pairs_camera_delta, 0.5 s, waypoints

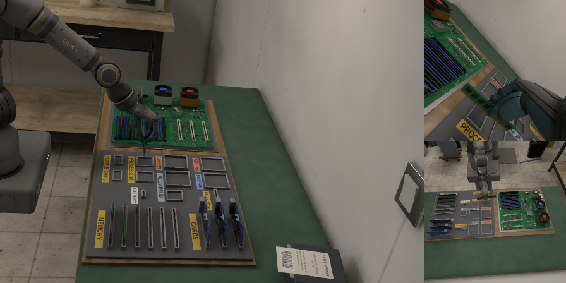R -187 -9 1397, -14 86 50, 98 6 17, 0, tips 12 33 105, 20 45 106, 5 46 105. Base. Camera 798, 13 -86 -49

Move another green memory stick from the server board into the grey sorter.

position x=+38 y=+113 z=-177 rotation rx=-0.2 ry=+0.1 rz=-0.3 grip=+1 thumb thumb_x=+1 thumb_y=+5 thumb_z=-1 index index_x=-1 index_y=-3 index_z=-1 middle middle_x=+0 middle_y=-2 middle_z=-1 | base forward=+0 left=+0 turn_left=+0.0
